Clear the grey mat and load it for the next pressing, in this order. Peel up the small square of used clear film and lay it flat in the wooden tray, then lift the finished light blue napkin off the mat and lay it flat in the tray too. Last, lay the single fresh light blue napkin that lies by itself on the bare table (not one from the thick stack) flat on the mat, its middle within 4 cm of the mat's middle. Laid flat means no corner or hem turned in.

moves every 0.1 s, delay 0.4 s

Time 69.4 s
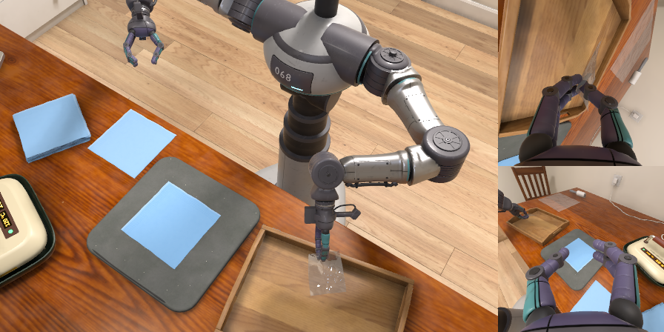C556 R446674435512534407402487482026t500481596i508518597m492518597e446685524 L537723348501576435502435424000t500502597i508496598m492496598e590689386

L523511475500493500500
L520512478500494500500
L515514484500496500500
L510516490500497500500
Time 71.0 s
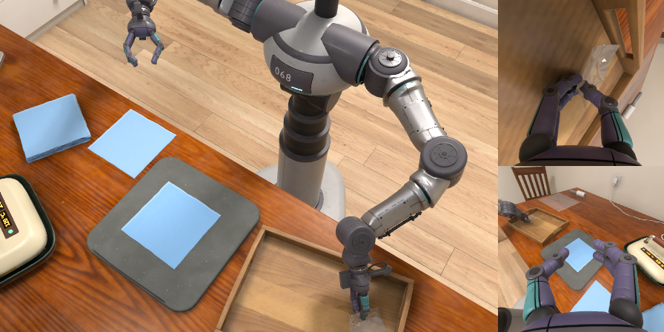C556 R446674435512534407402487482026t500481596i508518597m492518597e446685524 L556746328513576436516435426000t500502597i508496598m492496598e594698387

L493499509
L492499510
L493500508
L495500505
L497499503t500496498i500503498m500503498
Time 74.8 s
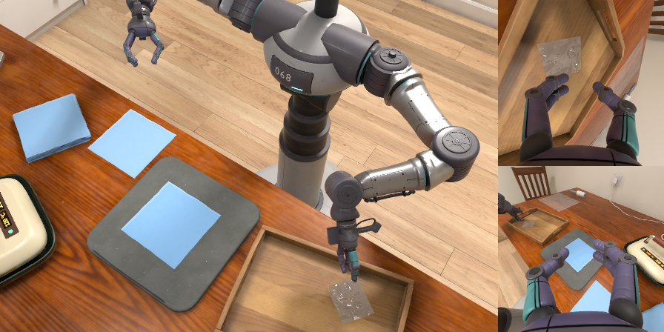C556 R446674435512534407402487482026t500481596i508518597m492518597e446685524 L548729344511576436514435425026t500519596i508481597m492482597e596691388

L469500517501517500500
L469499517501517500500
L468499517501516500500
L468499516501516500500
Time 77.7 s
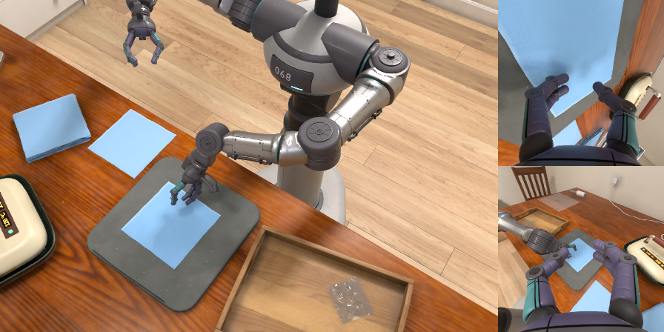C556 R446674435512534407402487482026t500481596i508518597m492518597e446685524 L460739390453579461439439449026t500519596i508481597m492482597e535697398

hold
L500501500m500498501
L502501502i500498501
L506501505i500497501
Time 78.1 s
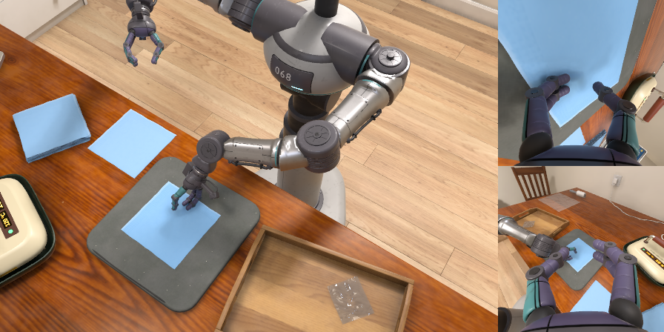C556 R446674435512534407402487482026t500481596i508518597m492518597e446685524 L460744390452579461439438450025t500519596i508483596m492483596e535700399

L511500510499502499500m500496501
L515500513499503499500i500495501m500495501
L516501515500503500500i500495501m500495501
L516501515i500495501m500494501
L516501515500502500500i500494501
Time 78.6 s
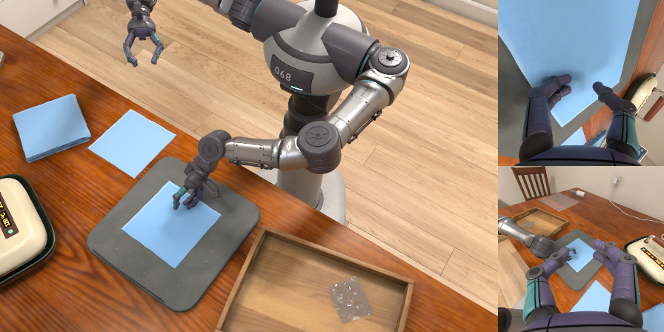C556 R446674435512534407402487482026t500481596i508518597m492518597e446685524 L461744391452579461439438450023t500519596i508485596m492485596e536700398

L516501514500503500500i500493501m500493501
L513501512500503500500m500492501
L510501509i500492501
Lm500491502
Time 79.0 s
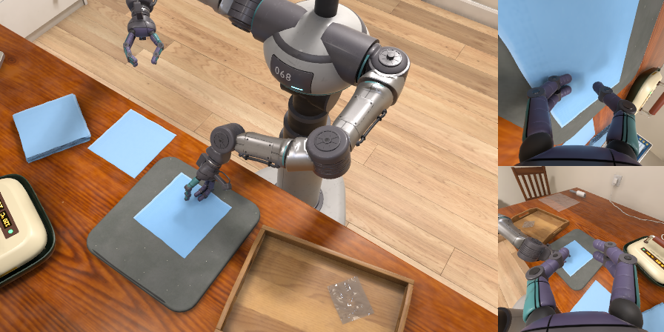C556 R446674435512534407402487482026t500481596i508518597m492518597e446685524 L468744397451579462437438453023t500519596i508484596m492485596e540699395

Li500491502
Lm500491502
Li500491502m500490502
Lm500490501
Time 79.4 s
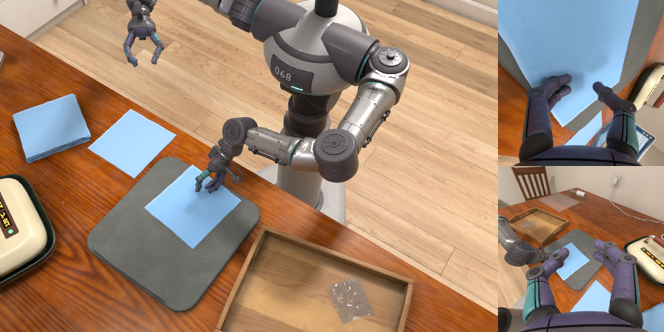C556 R446674435512534407402487482026t500481596i508518597m492518597e446685524 L473744402449578464436438455023t500519596i508484596m492484596e543699392

L501502501i500490501
L502502502m500489501
L502501503
L501497502i500489501
L500494501m500489501
L500494500
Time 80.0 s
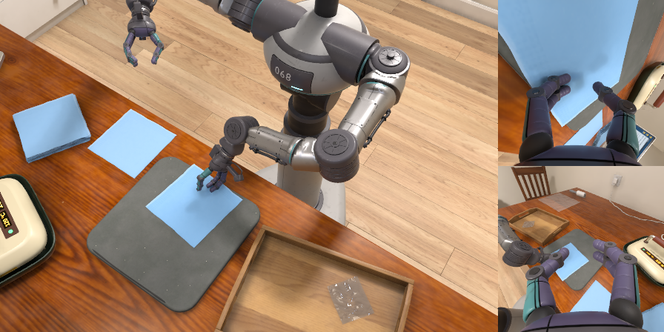C556 R446674435512534407402487482026t500481596i508518597m492518597e446685524 L474744403449578464436438455024t500519596i508483597m492483597e543699392

L499495505501498499500i500498500m500496500
L496497517502491499500i500506499m500505499
L494499527502485498500i500508499m500508499
L493500531503483498500m500508499
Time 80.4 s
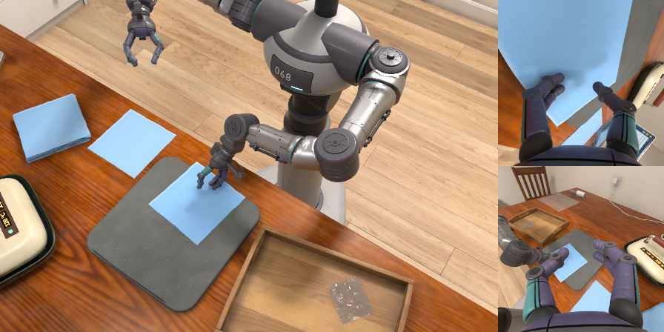C556 R446674435512534407402487482026t500481596i508518597m492518597e446685524 L474742403450579464435438455032t500519596i508475598m492475598e543698392

L493501531503483498500
L493503531503483498500
L495506526503483498500
L498509513503483497500
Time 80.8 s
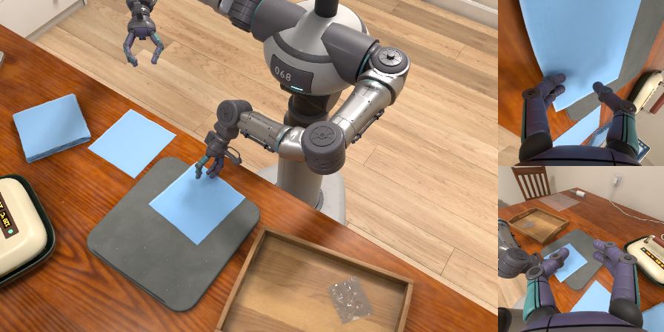C556 R446674435512534407402487482026t500481596i508518597m492518597e446685524 L472741412458581459442441444029t500519596i508479597m492478597e537698397

L500511503502486498500
L501512500501493499500
L500509499500498500500
L500505500
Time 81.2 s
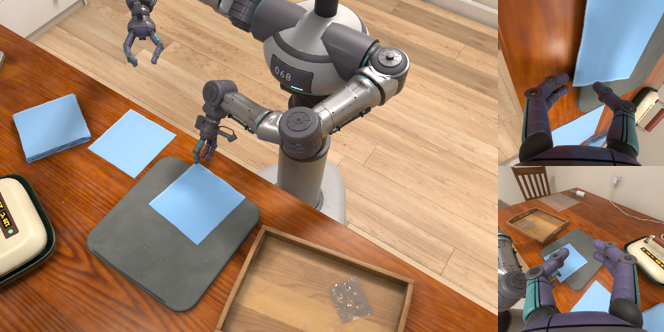C556 R446674435512534407402487482026t500481596i508518597m492518597e446685524 L470744423472584454457446428026t500519596i508481597m492481596e526701408

hold
Lm500498501
hold
L499500497i500497501
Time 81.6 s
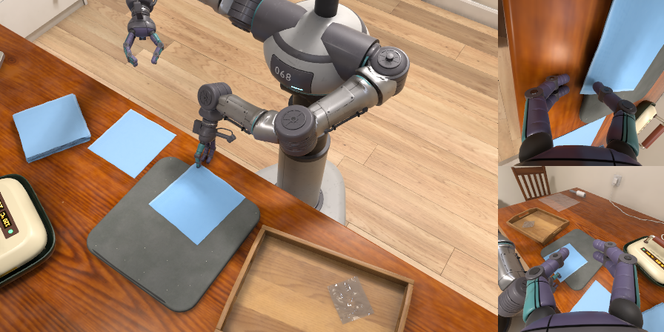C556 R446674435512534407402487482026t500481596i508518597m492518597e446685524 L470748424478585452464447423025t500519596i508483596m492483596e524704412

L497500492m500497501
L495500488i500497501m500496501
L494500487i500497501
L494500488i500497501m500496501
L496500490i500497501
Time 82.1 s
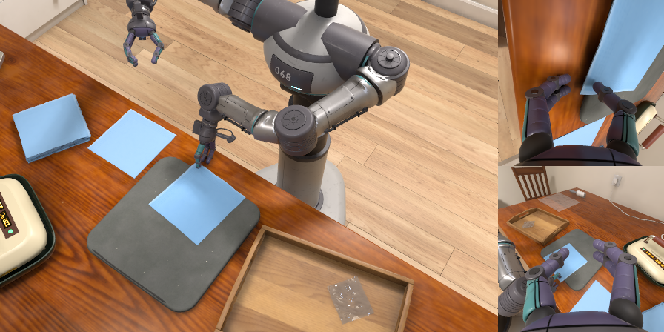C556 R446674435512534407402487482026t500481596i508518597m492518597e446685524 L470748423478585452464447423024t500519596i508483596m492483596e524704412

L498500493
L499499496i500497501m500497501
L499499498
Lm500499501
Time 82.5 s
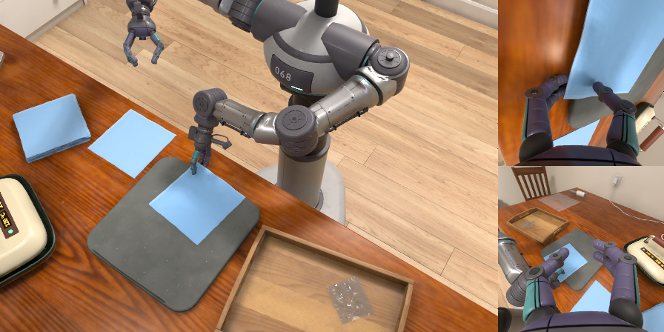C556 R446674435512534407402487482026t500481596i508518597m492518597e446685524 L467748418478585452464447423026t500519596i508482597m492482596e524703411

hold
Li500499500
hold
Li500500501m500500501
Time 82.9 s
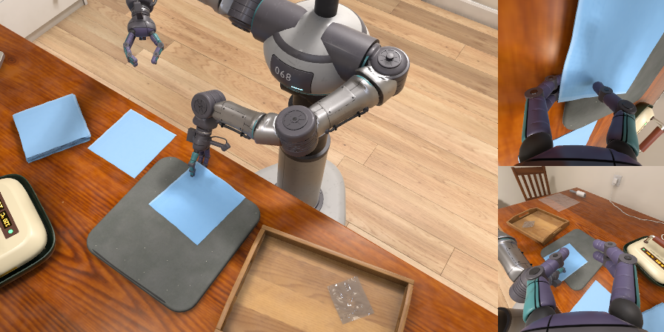C556 R446674435512534407402487482026t500481596i508518597m492518597e446685524 L467747417478585452464447423027t500519596i508480597m492480597e525703411

L501499501500499500500i500501500m500501500
L501498502t500497500i500503500m500502500
L501498502t500495500i500507499m500502499
L502498503t500495500i500507499
L502498503t500495500i500506499
L501498503t500495500i500506500
L501499502t500495500i500505500
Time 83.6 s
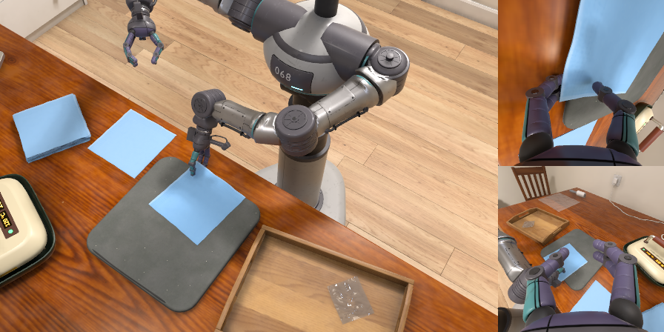C556 R446674435512534407402487482026t500481596i508518597m492518597e446685524 L467747417478585452465447423025t500518596i508482597m492482598e524703411

L501499502t500495500i500505500
L501499502t500495500i500505500
Lt500495500i500505500
Lt500495500i500505500
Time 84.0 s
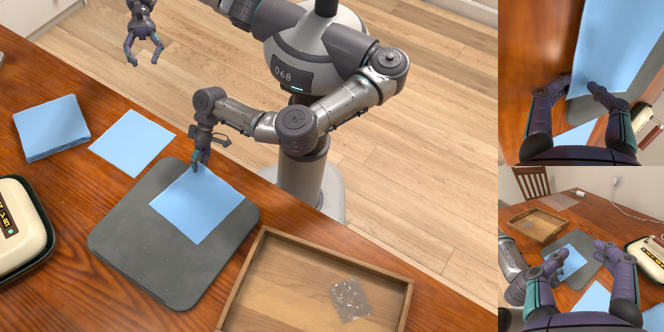C556 R446674435512534407402487482026t500481596i508518597m492518597e446685524 L467746419478585452464447423014t500512596i508489597m492483597e524702411

Lt500495500i500505500
Lt500495500i500506500
Lt500494499i500507499
Lt500496499i500504498m500502500
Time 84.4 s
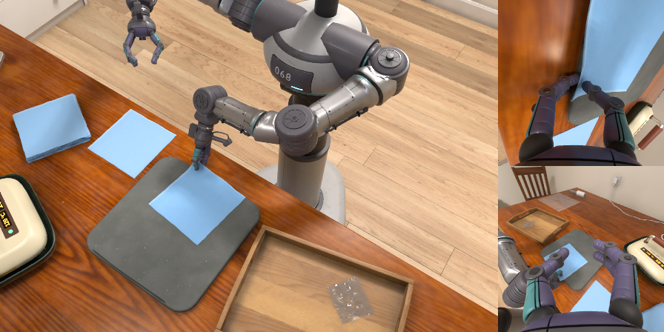C556 R446674435512534407402487482026t500481596i508518597m492518597e446685524 L468746419478585452465447423006t500506596i508495597m492483597e524702411

Lt500496498i500505498m500503500
hold
Lt500498499i500504498
Lt500503499i500499498m500502500
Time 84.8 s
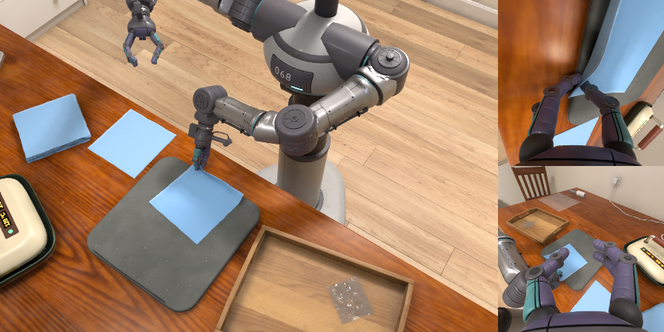C556 R446674435512534407402487482026t500481596i508518597m492518597e446685524 L468746419478585452465447423003t500504597i508496599m492483597e524702411

Lt500508499i500494498
Lt500510499i500492499
hold
Lt500504500
Li500498500
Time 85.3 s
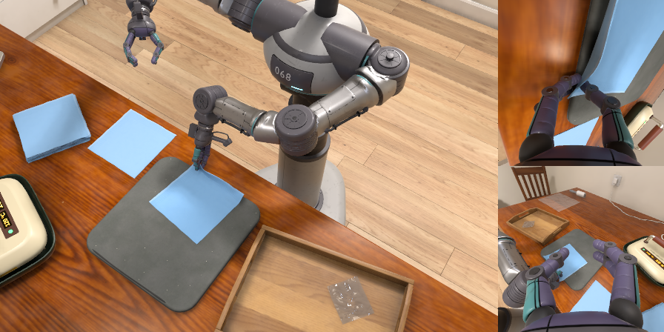C556 R446674435512534407402487482026t500481596i508518597m492518597e446685524 L468746419478585452465447423003t500505597i508495598m492486597e524702411

Li500501500
Lt500496500i500505500m500504500
Lt500495500i500506500m500505500
Lt500495500i500506500m500505500
Lt500495500i500506500m500505500
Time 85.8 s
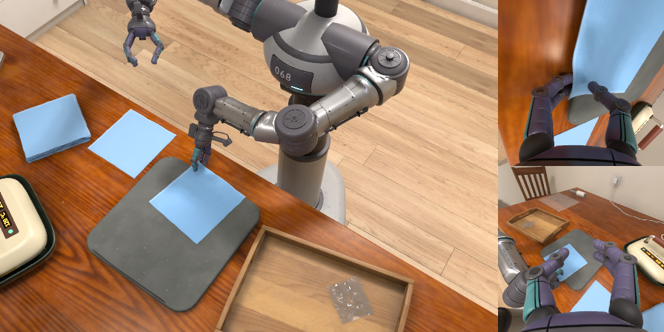C556 R446674435512534407402487482026t500481596i508518597m492518597e446685524 L468746419478585452464447423015t500513596i508487597m492487597e524702411

Lt500495500i500506500m500505500
Lt500495500i500506500m500505500
Lt500495500i500506500m500506500
Lt500494500i500507499m500501500
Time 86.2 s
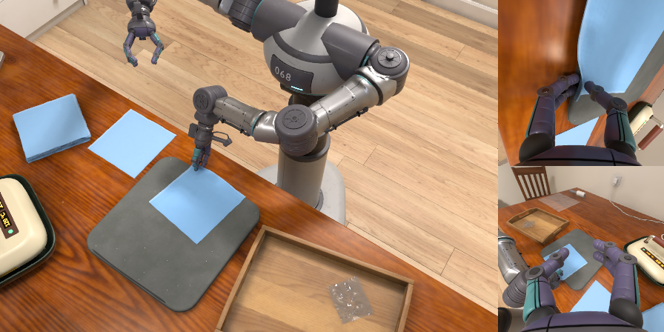C556 R446674435512534407402487482026t500481596i508518597m492518597e446685524 L468746419478585452465447423005t500509596i508493597m492491597e524702411

Lt500493499
Lt500495498i500507497m500505498
Lt500495497i500508497m500507498
L501499500
L501495500500500501500
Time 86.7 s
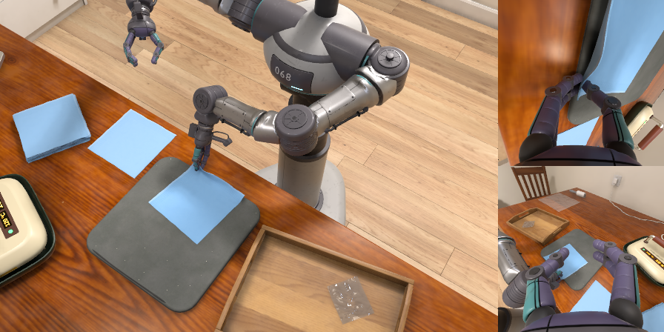C556 R446674435512534407402487482026t500481596i508518597m492518597e446685524 L468746419478585452464447423000t500505598i508496599m492494598e524702411

L500490499
L500488498502498503500
L500488497504497505500
L500488496505496506500
L501489495506495507500
L501490494507494508500
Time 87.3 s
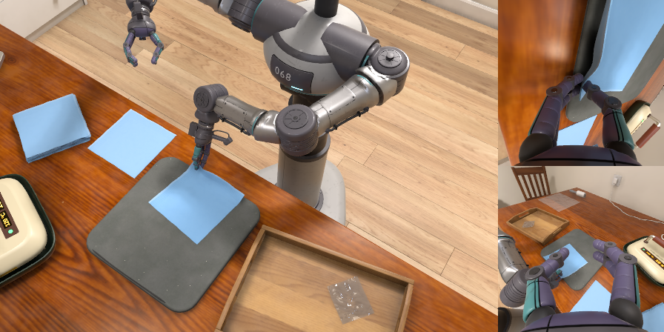C556 R446674435512534407402487482026t500481596i508518597m492518597e446685524 L468744419478585452465447423000t500506598i508497599m492496598e525701411

L501490493507494509500
L501490494507494509500
L500490494507494508500
L500489493507495508500
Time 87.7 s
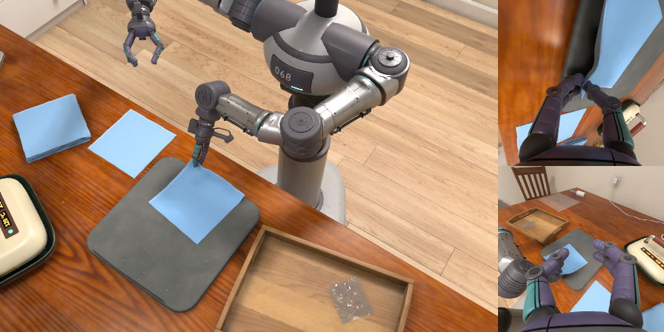C556 R446674435512534407402487482026t500481596i508518597m492518597e446685524 L468739417473586457475450417000t500506598i508497599m492496598e527700407

L501489493507495509500
L501488491509495507500
L501485488511496505500
L500483485512498503500
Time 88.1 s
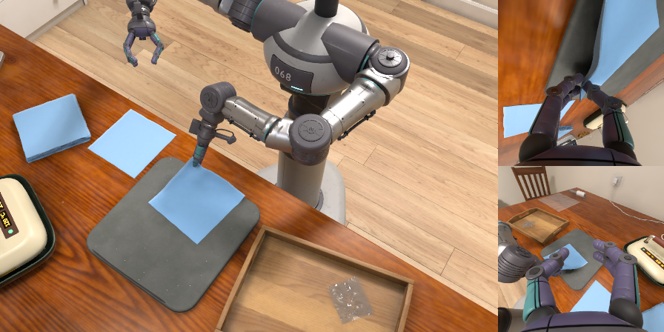C556 R446674435512534407402487482026t500481596i508518597m492518597e446685524 L468734415465586463489457410000t500506598i508497599m492496598e531700402

L500482482514500501500
L500481481515500500500
L501481480515500500500
L501480479515500500500
